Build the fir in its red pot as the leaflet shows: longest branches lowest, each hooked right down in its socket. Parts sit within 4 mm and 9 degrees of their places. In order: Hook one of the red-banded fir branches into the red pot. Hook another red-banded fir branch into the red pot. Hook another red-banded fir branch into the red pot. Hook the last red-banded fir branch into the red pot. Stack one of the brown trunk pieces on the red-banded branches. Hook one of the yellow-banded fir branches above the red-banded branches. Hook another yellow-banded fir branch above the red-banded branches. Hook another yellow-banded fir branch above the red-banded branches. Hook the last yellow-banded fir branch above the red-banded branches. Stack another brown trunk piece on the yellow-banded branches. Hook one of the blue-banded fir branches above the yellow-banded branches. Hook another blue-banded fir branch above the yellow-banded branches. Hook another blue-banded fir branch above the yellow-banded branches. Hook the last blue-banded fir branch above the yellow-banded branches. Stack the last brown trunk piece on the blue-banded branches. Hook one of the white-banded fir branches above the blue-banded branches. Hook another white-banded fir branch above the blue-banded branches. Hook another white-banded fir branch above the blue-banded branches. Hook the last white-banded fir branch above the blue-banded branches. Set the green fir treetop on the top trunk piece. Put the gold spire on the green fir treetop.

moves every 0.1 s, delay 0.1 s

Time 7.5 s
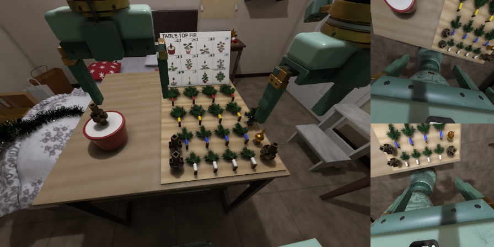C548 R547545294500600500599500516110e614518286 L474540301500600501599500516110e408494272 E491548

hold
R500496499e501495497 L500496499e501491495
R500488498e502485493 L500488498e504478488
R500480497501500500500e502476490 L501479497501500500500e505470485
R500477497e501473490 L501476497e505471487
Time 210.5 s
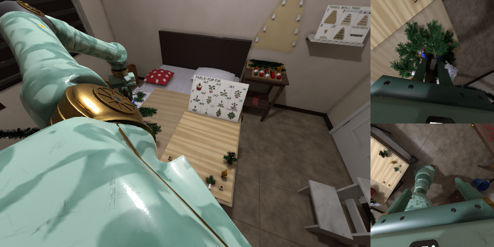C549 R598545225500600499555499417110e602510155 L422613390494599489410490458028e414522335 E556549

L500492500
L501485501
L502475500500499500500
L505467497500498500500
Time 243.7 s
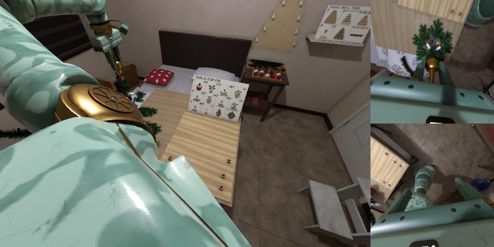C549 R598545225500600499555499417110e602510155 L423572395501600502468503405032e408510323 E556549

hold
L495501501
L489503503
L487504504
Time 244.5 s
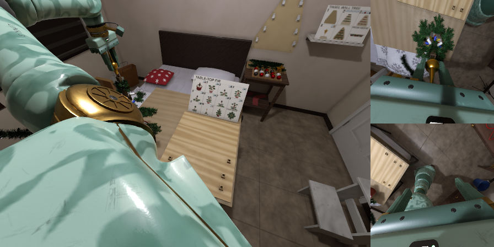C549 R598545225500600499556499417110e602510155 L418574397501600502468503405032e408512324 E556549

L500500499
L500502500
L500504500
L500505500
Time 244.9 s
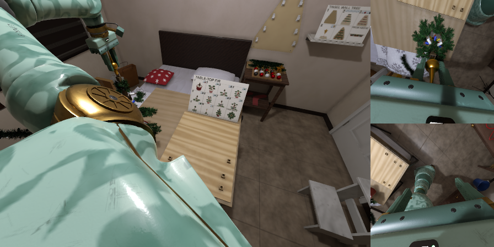C549 R598545225500600499556499417110e602510155 L418574397501600502468503405032e408512324 E556549

L500506500
L500505500
L500505500
L500505499
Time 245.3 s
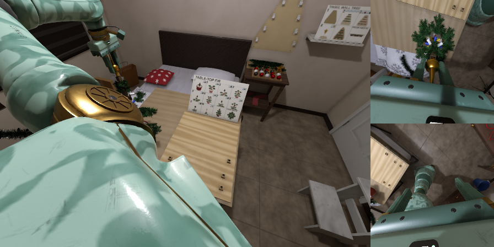C549 R598545225500600499556499417110e602510155 L418577397501600502468503405032e408513324 E556549

L500505499
L500505500
L500505500
L500505500
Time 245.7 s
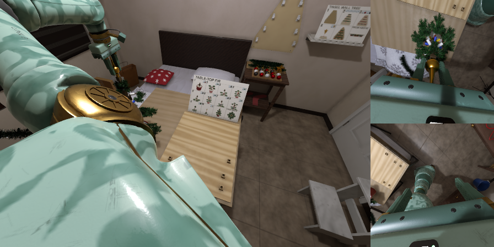C549 R598545225500600499555499417110e602510155 L418579397501600502468503405032e407514325 E556549

L500505499
L500506499
L500505500
L500500500
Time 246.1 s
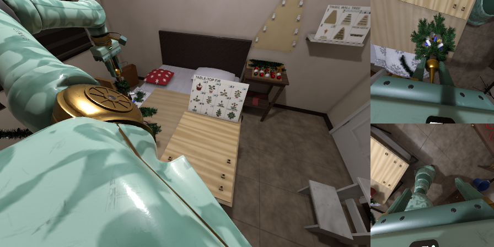C549 R598545225500600499556499417110e602510155 L418582397501600503468503405032e407515325 E556549

hold
hold
hold
hold
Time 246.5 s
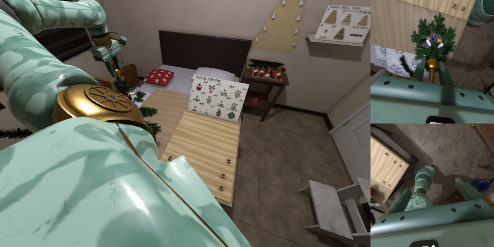C549 R598545225500600499555499417110e602510154 L418581397501600502468503405032e407515325 E556549

hold
L499500500500500500516
hold
L500499500
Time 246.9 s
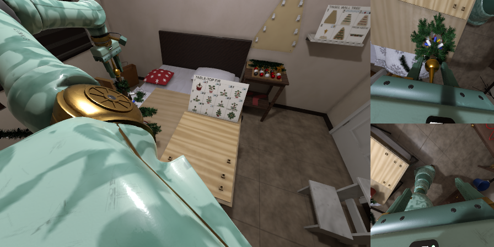C549 R598545225500600499556499417110e602510155 L418582397501600502468503405048e407515325 E556549

hold
hold
hold
L499499500
L499495500
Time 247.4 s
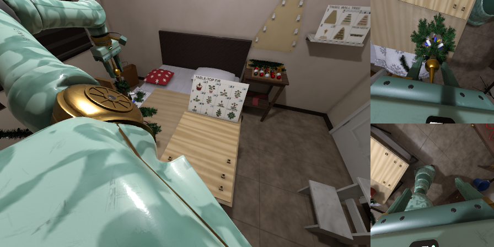C549 R598545225500600499556499417110e602510155 L418581397501600502468503405048e407515325 E556549

L500489500
L500480499
L500470499
L500465500
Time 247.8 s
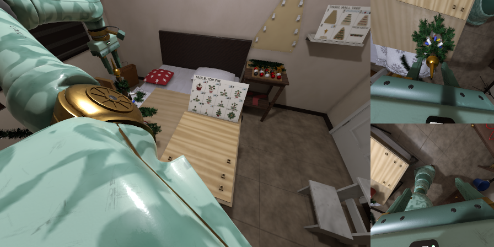C549 R598545225500600499555499417110e602510155 L418575397501600502468503405048e408513324 E556549

L499465500
L493469496
L485475490
L475481484
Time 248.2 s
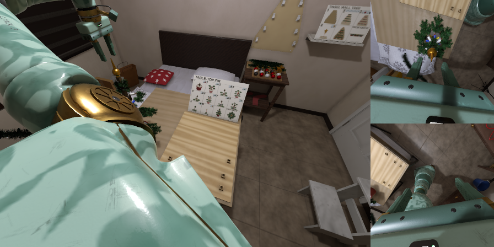C549 R598545225500600499556499417110e602510154 L416561395501600503468503405048e409508323 E556549

L466485479
L462487476500501500500
L461489475e485505476
L462491475e486507478
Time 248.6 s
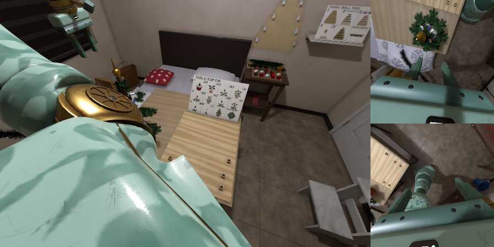C549 R598545225500600499556499417110e602510155 L402555386501600503467503406048e405506314 E556549

L463492477e488509481
L471494482e490511487
L480496487e493509492
L490498494
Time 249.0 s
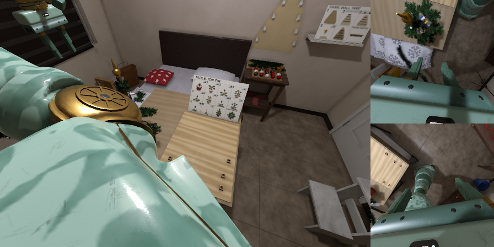C549 R598545225500600499556499417110e603510155 L388552378501600503467503406048e399510306 E556549

L497499498
hold
hold
hold
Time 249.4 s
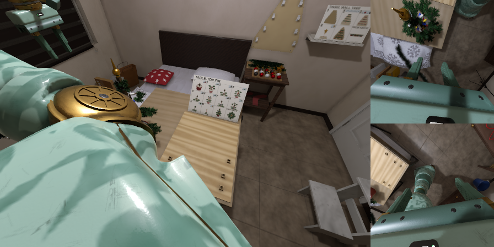C549 R598545225500600499555499417110e602510155 L387551376501600502467503406048e398511305 E556549

hold
hold
hold
hold
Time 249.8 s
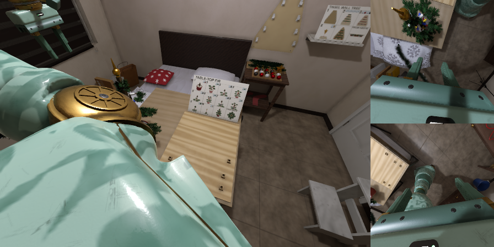C549 R598545225500600499556499417110e602510155 L387552376501600502467502406048e398511305 E556549

hold
hold
hold
hold
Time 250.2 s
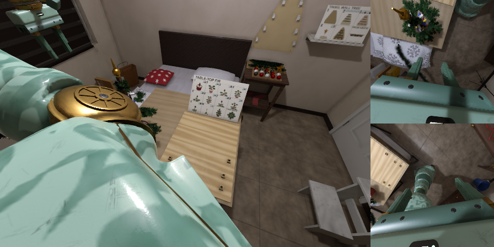C549 R598545225500600499556499417110e602510155 L387551376501600502467502406048e398511305 E556549

done
